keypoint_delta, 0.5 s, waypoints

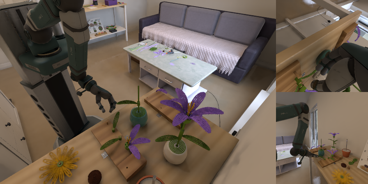R -158 534 469, 31 32 -89, 84 35 42, 22, tips 15 28 124, 23 65 125, 6 65 125. Base. Camera 1443, -1 66 75, 100 1 0

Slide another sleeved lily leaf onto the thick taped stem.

R475529491567436512536481515t500500500i500500500m500500499 B500500500
